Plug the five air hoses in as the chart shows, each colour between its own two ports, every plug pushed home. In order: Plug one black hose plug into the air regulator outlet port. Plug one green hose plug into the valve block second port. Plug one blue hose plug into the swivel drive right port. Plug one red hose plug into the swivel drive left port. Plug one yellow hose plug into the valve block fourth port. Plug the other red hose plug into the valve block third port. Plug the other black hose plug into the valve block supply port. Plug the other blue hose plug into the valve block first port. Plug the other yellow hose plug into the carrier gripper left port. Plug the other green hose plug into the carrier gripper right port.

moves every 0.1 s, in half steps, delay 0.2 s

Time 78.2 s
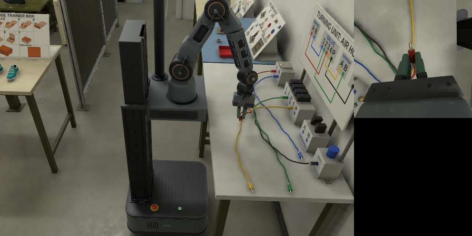C539 R580730533496596472401499511013e540607555

R541500531500464500500
R539500532500464500500
R539500532500464500500
R540500533500464500500
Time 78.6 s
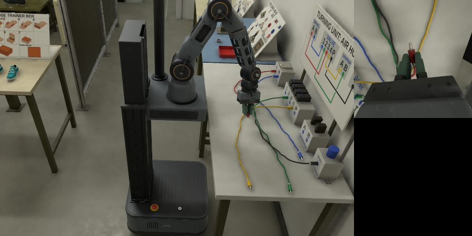C539 R588730540504596472401500483013e542608558

R540500533501462498500
R539500532503462500500
R539500532500464500500
R539500532500464500500
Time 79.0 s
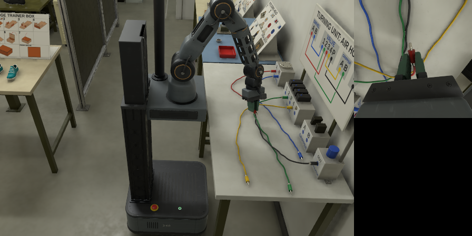C539 R597730547512596475410500456013e545610561

R540500533500464500500
R540500533500464500500
R539500532501464498500
R539500532503462500500
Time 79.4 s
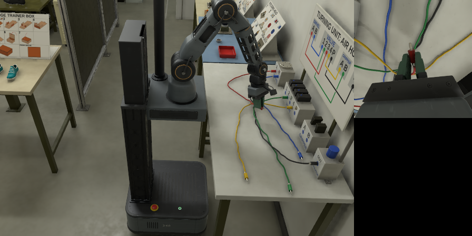C539 R606730555519596479426500433013e548611563

R539500532502462501500
R540498533500464500500
R539498535500464500500
R539500535500462500500
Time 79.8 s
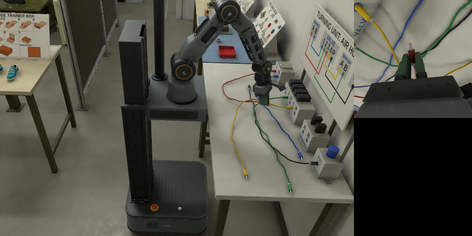C539 R615730562523596486448500415013e551613565

R539500532500462500500
R539500532500464500500
R537500533500464500500
R540504533501464498500
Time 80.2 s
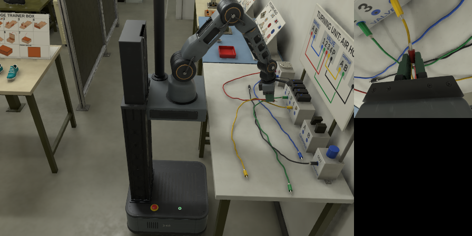C539 R623730569526596493474500403013e555616567

R548528524501474498500
R555550512500484500500
R553542505
R541520500
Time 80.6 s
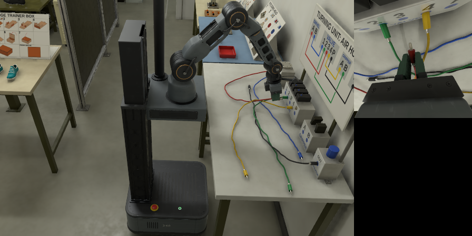C539 R633734576528596499496500400013e561621569

R521506499
hold
hold
hold
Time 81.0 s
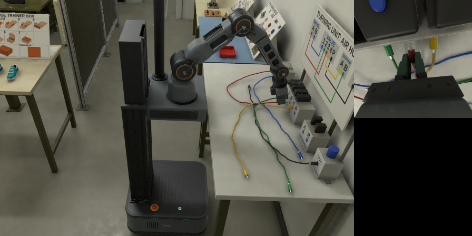C539 R640739576528596499498500400013e568629569

hold
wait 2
R507500498
R513498497
R514498499
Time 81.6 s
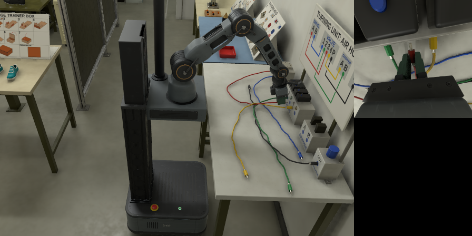C539 R640739576528596499498500400013e568629569

R513500500
R513502500
R516500500
R517500498
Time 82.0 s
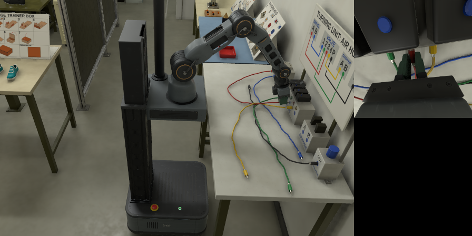C539 R643739576527596499498500400013e569630569

R518500497501500498500
R517500498
R520500498
R524500499
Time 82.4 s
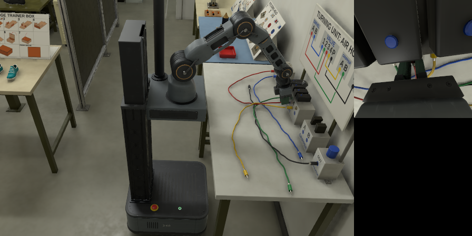C539 R645739576527596500498500400013e571631569

R527498499
hold
hold
R517498498
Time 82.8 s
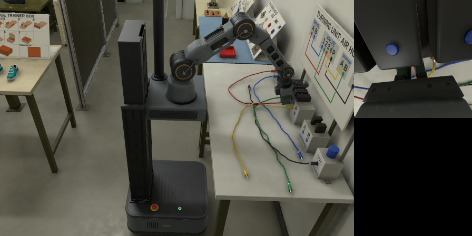C539 R646739576526597500499500400014e572633569

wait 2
R507498498
R498498499
hold
R498498499
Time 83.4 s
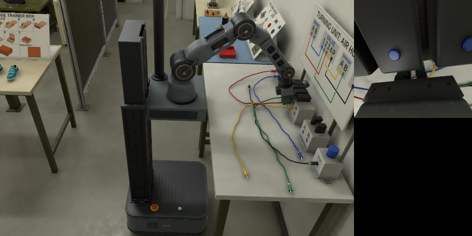C539 R647739576526597500499501400013e571633569

hold
hold
R498498499500500500510
R497498500500500500506
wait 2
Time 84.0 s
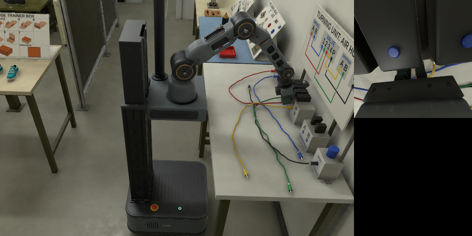C539 R647739576527596500499501400013e571632569

hold
hold
R497490500
R493470499
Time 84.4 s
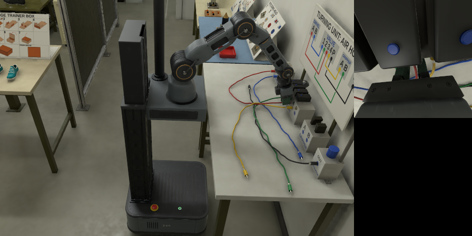C539 R646739576527596500499501400019e571632569

R485456506500494500500
R475450518499484502500
R470460530500476503500
R467480537500468503500
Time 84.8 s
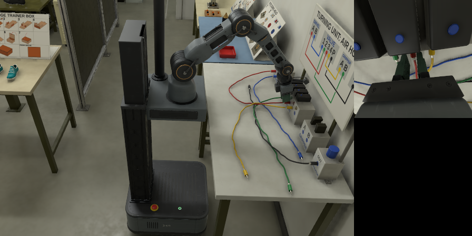C539 R644733576528596501500501400019e568628569

R469496541500464503500
R469500544499462504500
R467502543499464504500
R466502545500464503500
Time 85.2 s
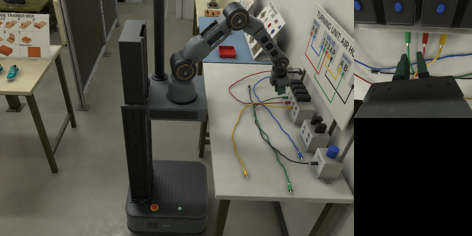C539 R637727584525597507523501403019e562622571

R466500545499462502500
R466500545497462503500
R467500543499464504500
R466500542500464503500
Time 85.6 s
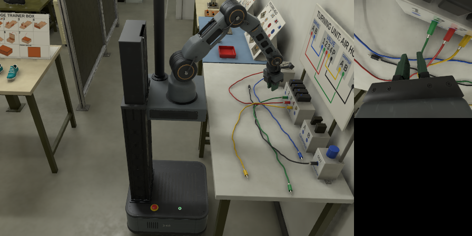C539 R630728594520597512550500413019e559620574

R466498542499462502500
R467498543499462502500
R467500543497464503500
R466502542497464503500
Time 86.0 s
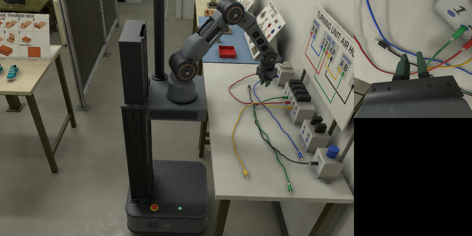C539 R622727603515598516572500431019e557619577

R466500542499464502500
R467500543497462500500
R470508540497464500500
R473522532499466502500
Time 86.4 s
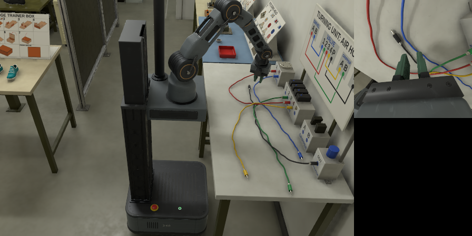C539 R614728613508598517589500454019e554618581

R482534522499470502500
R491540511499478502500
R497530503500488500500
hold
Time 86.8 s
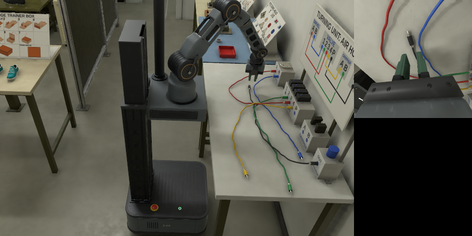C539 R609732620503598517598500479019e555620585

hold
hold
hold
R502514504494498501500
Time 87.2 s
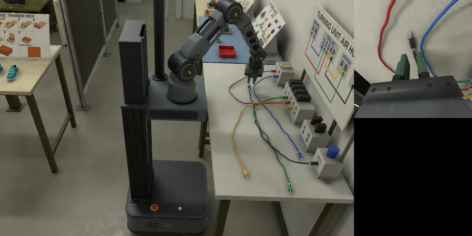C539 R608736620503599517599500484019e557622587

R501530511489498501500
R502542517485498503500
R502548517485498503500
R497542510490498502500
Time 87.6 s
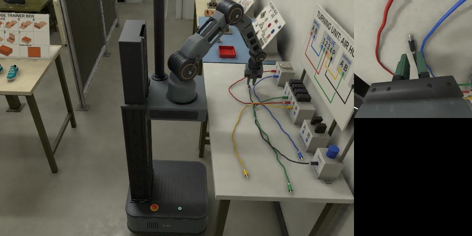C539 R608740622501599511599500485019e559625589

R492530504500498500500
R490514500510500498500
R490504500517500498500
R494500501523500498500
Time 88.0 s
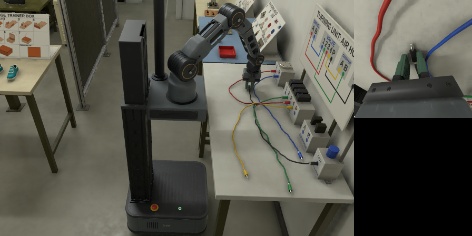C539 R607748624500600507599501487020e562631594

R497500500524500496500
R500502500519500495500
R500504500513500497500
R500504500506500499500
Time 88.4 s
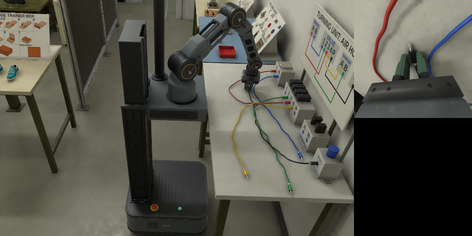C539 R606749624502597523599501487019e562630591

hold
hold
R500498500502500501480
hold
